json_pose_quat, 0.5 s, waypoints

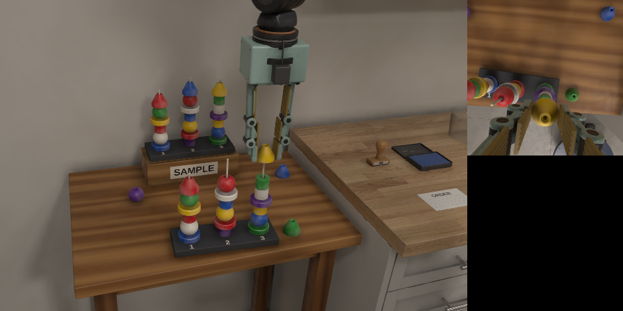R 651 351 244, 0 0 -100, -7 -100 0, 43. Base. Camera -197 729 720, 83 -30 -47, -31 -95 5
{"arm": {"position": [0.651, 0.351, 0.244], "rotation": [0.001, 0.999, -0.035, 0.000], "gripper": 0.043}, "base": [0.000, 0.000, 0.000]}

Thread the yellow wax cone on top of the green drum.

{"arm": {"position": [0.651, 0.351, 0.204], "rotation": [0.000, 0.999, -0.035, 0.000], "gripper": 0.037}}
